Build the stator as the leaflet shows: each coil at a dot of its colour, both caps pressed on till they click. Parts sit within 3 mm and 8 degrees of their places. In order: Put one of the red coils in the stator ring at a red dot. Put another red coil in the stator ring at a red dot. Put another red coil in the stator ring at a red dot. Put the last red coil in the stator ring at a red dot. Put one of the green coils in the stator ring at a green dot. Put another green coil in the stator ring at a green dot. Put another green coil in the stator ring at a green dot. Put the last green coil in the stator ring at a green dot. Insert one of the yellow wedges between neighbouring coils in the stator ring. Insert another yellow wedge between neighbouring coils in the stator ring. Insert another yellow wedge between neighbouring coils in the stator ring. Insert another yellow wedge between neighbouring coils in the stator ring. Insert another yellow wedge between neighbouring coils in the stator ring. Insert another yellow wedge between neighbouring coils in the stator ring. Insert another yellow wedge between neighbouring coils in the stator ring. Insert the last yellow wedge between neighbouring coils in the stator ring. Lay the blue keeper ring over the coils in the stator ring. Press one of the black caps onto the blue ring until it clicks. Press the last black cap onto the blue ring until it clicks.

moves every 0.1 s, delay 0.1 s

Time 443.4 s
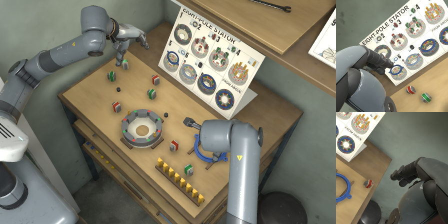C555 R540721378500600500570500571096t517487622i529606624m506607625r482607621e522701276 L467716465500600501430501428096t517513622i529394623m506393625r482393621e378726447

hold
Lm500502500
Lm500519499r501511502
Lm500544486r504542495
Li500501500m500555464r505563468
Lm500541458r504551450
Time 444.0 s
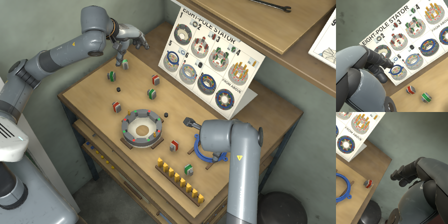C555 R540721378500600500570499571096t517487622i529606624m506607625r482607621e522701276 L467716465500600501430501428085t517513622i529394624m506427617r485423620e378726447

Lm500518469r501523457
hold
Lm500501494r500501493
Lm500500496r500500495
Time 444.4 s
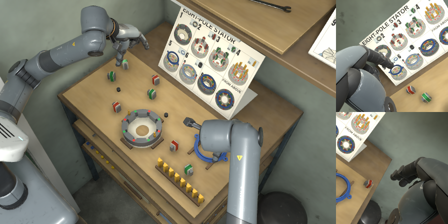C555 R540721378500600500570499571096t517487622i529606624m506607625r482607621e522701276 L467716465500600501430501428071t517513622i529395624m506456578r487461571e378726447

Rm500498500 Lm500500497r500499496
Rm500481499r501490501
Rm500456486r504458495
Ri500499500m500445464r505437468
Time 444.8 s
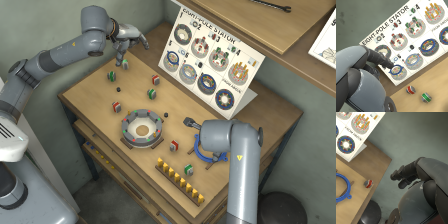C555 R540721378500600500570499571096t517487622i529606624m506594624r483600622e522701276 L467716465500600501430501428071t517513622i529395624m506456575r487460567e378726447

Rm500459458r504449449
Rm500482469r501477454
hold
Rm500498494
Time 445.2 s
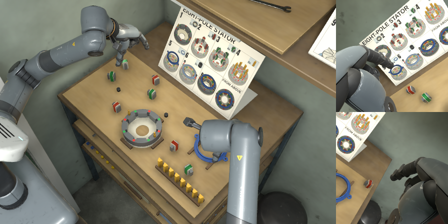C555 R540721378500600500570499571071t517487622i529605624m506544580r487540571e522701276 L467716465500600501430501428071t517513622i529395624m506456575r487460567e378726447

Rm500500496r500500498
B501500496
B503500485
B506500468
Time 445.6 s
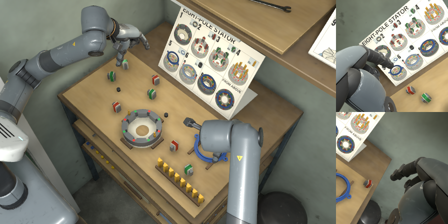C555 R541721377501600500571499571071t517487622i529605624m506544576r487540567e522701276 L468716464500600501430501429071t517513622i529395624m506456575r487460567e379726447

R502501499 L503500499 B508500453
R503501497 L504500498 B510499441
B512499434
B513499430
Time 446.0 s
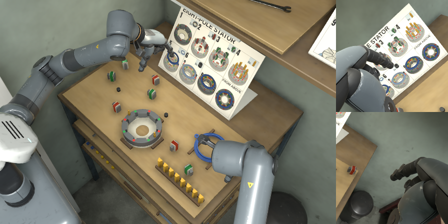C555 R552721354501600500582500557071t517487622i529605624m506544575r487540567e515701257 L496716453500600501418501442071t517513622i529395624m506456575r487460567e406726452

L500500499 B513499430
B513499431
B512499437
B510499447
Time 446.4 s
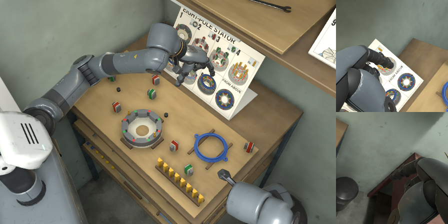C555 R560721326500600500592500539071t517487622i529605624m506544575r487540567e504701238 L525717434500600501408501460071t517513622i529395624m506456575r487460567e437726452

L499499500 B508500459
L498499502 B505500472
R498499502 B502500487
R499499503 L497500503
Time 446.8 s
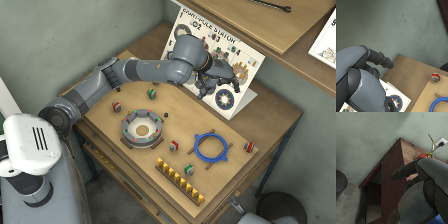C555 R561721312500600500595500531071t517487622i529605624m506544575r487540567e498701231 L537716424500600501405501469071t517513622i529395624m506456575r487460567e449726450

R499499503
hold
hold
hold
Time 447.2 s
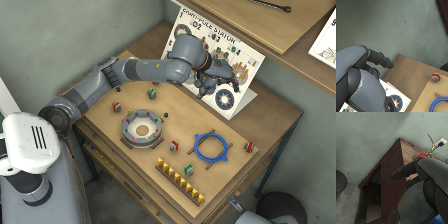C555 R561721314501600500595499531071t517487622i529605624m506544575r487540567e498701231 L536716424501600501405501469071t517513622i529395624m506456575r487460567e450726450

hold
hold
hold
R500499500
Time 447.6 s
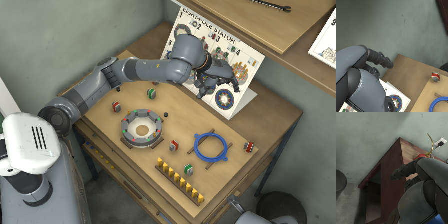C555 R561721313501600500595499531071t517487622i529605624m506544575r487540567e498701231 L536716424501600501405501469071t517513622i529395624m506456575r487460567e450726450

R500497500
R500494500e500494500 Le497498501
R500492500e500490499 L500501500e496496501
R499490500e499488499 Le495495501
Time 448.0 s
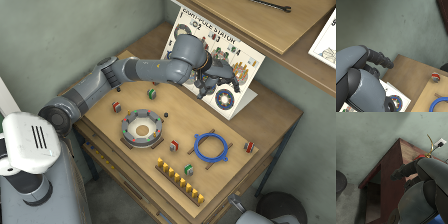C555 R561719313501600500595499531071t517487622i529605624m506544575r487540567e498700231 L536716424501600501405501469071t517513622i529395624m506456575r487460567e449726450

R499488500e500488500 L499501500e495495501
R500485500e500486500 Le494493501
R500484500e500484500 Le493492501
R500483500e500482500 Le493491501
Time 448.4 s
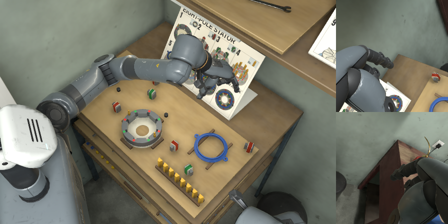C555 R561712313500600500595500531071t517487622i529605624m506544575r487540567e498693231 L536717424500600501405501469071t517513622i529395624m506456575r487460567e446722450

R500481500e500481500 Le492491501
R500480500e500480500 Le492490501
R499479500e500480500 Le492490500
R499478500e500479500 Le492489500
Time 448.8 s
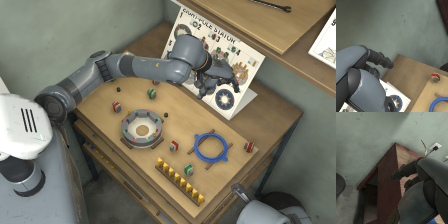C555 R561704313501600500595499531071t517487622i529605624m506544575r487540567e498684231 L536717424501600501405501469071t517513622i529395624m506456575r487460567e443718451

R500478500e500479500 Le491489500
R500478500e500478500 L499501500e491488500
R500478500e500478500 Le492488500
R500479500e500479500 Le492488500
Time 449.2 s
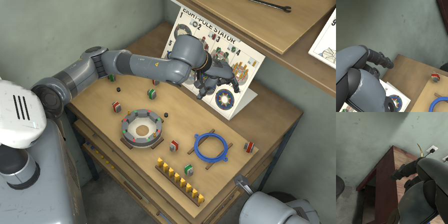C555 R561695313500600500595500531071t517487622i529605624m506544575r487540567e498677231 L536717424500600501405501469071t517513622i529395624m506456575r487460567e440714451

R500480500e500480500 Le493488499
R500481500e500480499 L500499500e493487499
R500483500e499481499 Le493488499
R499484500e499483499 Le494489499
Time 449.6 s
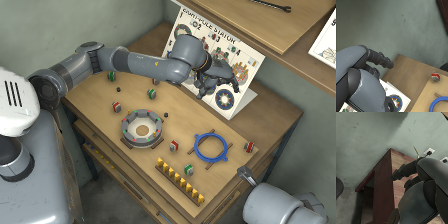C555 R561686313500600500595500531071t517487622i529605624m506544575r487540567e498666231 L536717424500600501405501469071t517513622i529395624m506456575r487460567e436707450

R499486500e500486500 L499500499e495491499
R500488500e500488500 Le496493499
R500490500e500490500 Le497494499
R500492500e500493500
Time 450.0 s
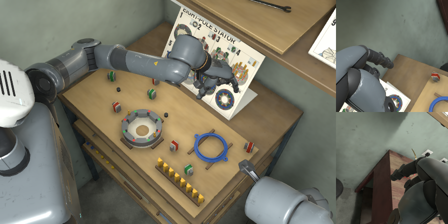C555 R561681313501600500595500531071t517487622i529605624m506544575r487540567e498661231 L536717424500600501405501469071t517513622i529395624m506456575r487460567e435704450

R500495500e500495500 L500499500
R500497500
hold
hold
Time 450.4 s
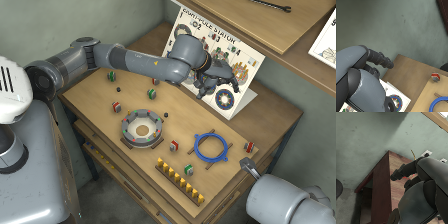C555 R561679313501600500595500531071t517487622i529605624m506544575r487540567e498659231 L536717424500600501405501469071t517513622i529395624m506456575r487460567e434703450

hold
L493510500500504500500t500496501i499509501
L485522501500510500500t500491502i499514502
R499499500 L478532502500514500500t500490501i499515501
L473538503499517500500t500488500i499513500
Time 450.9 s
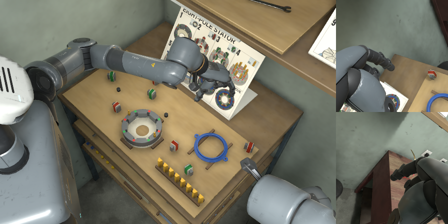C555 R561679313500600500595500531071t517487622i529605624m506544575r487540567e498659231 L533721424500600501403500476062t517509623i528404625m506456575r487460567e429704450

L470543503499519500500t500488500i499511500
L470544502499520500500t500488500i499512500
L469546501500521500500t500486500i499512500
L470545501500520500500t500488500i500505500
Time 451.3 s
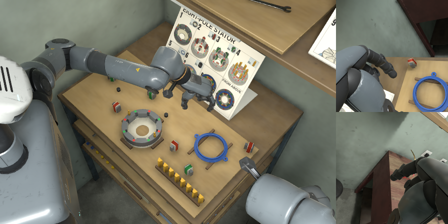C555 R561679314501600500595499531071t517487622i529605624m506544575r487540567e498659231 L521740425500600500400500504040t517494624i527419625m506456575r487460567e411706452

L471544502499519500500t500490500i500504500
L473541502499518500500t500499500i500505499m500500499
L477535502500515500500t501489498i499518496m500500497r500500498
L482528501500512500500t500499500i500501500m500501500r500501500
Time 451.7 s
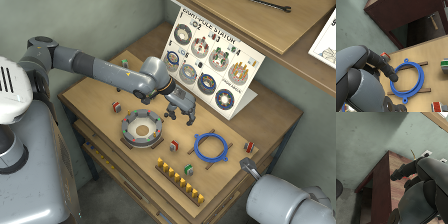C555 R561679313501600500595500531071t517487622i529605624m506544575r487540567e498659231 L507761426500600500407500536023t517482624i526429624m506456575r487460567e396703452

L490515501500507500500t500494500i500502500m500500501r500501500
L497504500t499502501i501491502r500500501
hold
hold
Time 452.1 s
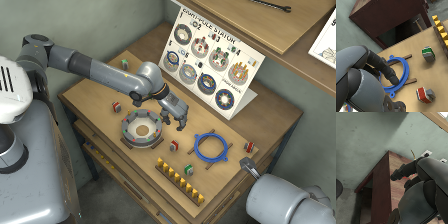C555 R561679313501600500595500531071t517487622i529605624m506544575r487540567e498659231 L503767426500600500410500544018t517478624i526431625m506456575r487460567e395702452

L500500500
Lt500501500
hold
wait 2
L488502508500511500500t500502500i500498500
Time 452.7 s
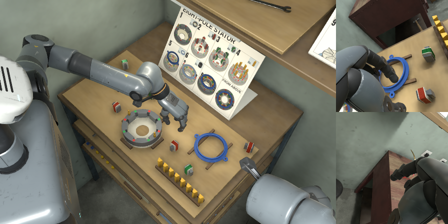C555 R561679313501600500595499531071t517487622i529605624m506544575r487540567e498659231 L503767426500600500410500544021t517479624i526428625m506456575r487460567e395702452

L475504518500522500500t500506500i501494500
L466505526500529500500
L461506529500533500500
L457506532500538500500
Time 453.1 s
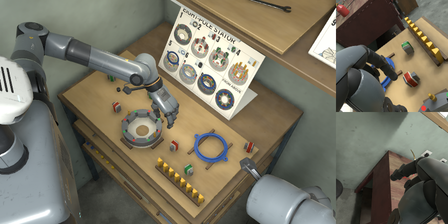C555 R561679313501600500595499531071t517487622i529605624m506544575r487540567e498659231 L490769436500600501435500576029t517485624i526422625m506456575r487460567e393691455

L454506533499542500500
L451507535499545500500
L450508536499545501500
L452510534500542501500
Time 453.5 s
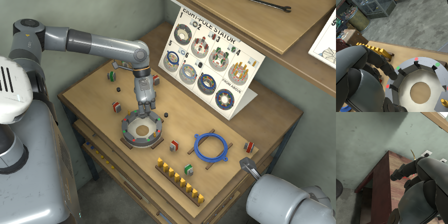C555 R561679313501600500595499531071t517487622i529605624m506544575r487540567e498659231 L469772451501600500493500600029t517485624i526422625m506456575r487460567e393690455

L455513532500540501500
L462516527500533501500
L471519520500526501500
L482515512501516501500
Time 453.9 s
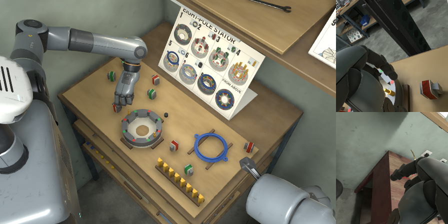C555 R561679313501600500595499531071t517487622i529605624m506544575r487540567e498659231 L453779462501600499541501591029t517485624i526422625m506456575r487460567e394691455

L493506505501507501500
hold
L499500500
Lt500497500i500501500
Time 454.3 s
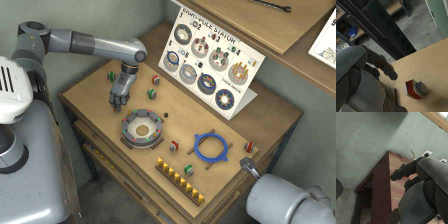C555 R561679313501600500595500531071t517487622i529605624m506544575r487540567e498659231 L451780464500600500547500588029t517485624i526422625m506456575r487460567e394692455

L491503501t500493500i499505500
L481507502500501500500
L482511501t500495500i499505500
L492514500t500496500i499505500
